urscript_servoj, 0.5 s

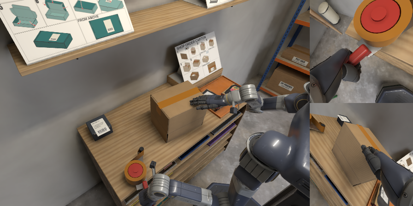R joints 12 47 -60 122 18 -104 43, 407 15 207, 12 5 -99, 92 38 13, 30, tips 55 104 75, 26 144 97, 4 153 102, -17 145 98, -40 123 85. L joints 90 15 -44 99 12 -95 20, 317 462 -8, -10 -39 -91, -47 -79 39, 0, tips 16 -61 97, 20 -37 72, 5 -35 66, -9 -31 66, -23 -31 77. Torso joints 599. Base. Camera 74 648 932, 55 -45 -70, -63 -78 0
servoj([0.2030, 0.8184, -1.0454, 2.1327, 0.3187, -1.8204, 0.7566]) # right
rq_move(177) # right
set_thumb([0.055, 0.104, 0.075]) # right
set_index([0.026, 0.144, 0.097]) # right
set_middle([0.004, 0.153, 0.102]) # right
set_ring([-0.017, 0.145, 0.098]) # right
set_little([-0.040, 0.123, 0.085]) # right
servoj([1.5731, 0.2624, -0.7756, 1.7292, 0.2120, -1.6497, 0.3467]) # left
rq_move(255) # left
set_thumb([0.016, -0.061, 0.097]) # left
set_index([0.020, -0.037, 0.072]) # left
set_middle([0.005, -0.035, 0.066]) # left
set_ring([-0.009, -0.031, 0.066]) # left
set_little([-0.023, -0.031, 0.077]) # left
set_torso([0.599])
set_base([0.000, 0.000, 0.0000])

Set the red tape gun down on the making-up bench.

servoj([0.1952, 0.8195, -1.0333, 2.0983, 0.3588, -1.8354, 0.7493]) # right
rq_move(216) # right
set_index([0.027, 0.144, 0.096]) # right
set_middle([0.005, 0.134, 0.119]) # right
set_ring([-0.018, 0.145, 0.098]) # right
servoj([1.5605, 0.2171, -0.7402, 1.6991, 0.1876, -1.5811, 0.3083]) # left
set_thumb([0.021, -0.079, 0.069]) # left
set_index([0.020, -0.035, 0.068]) # left
set_middle([0.007, -0.041, 0.068]) # left
set_ring([-0.009, -0.032, 0.062]) # left
set_little([-0.023, -0.031, 0.075]) # left
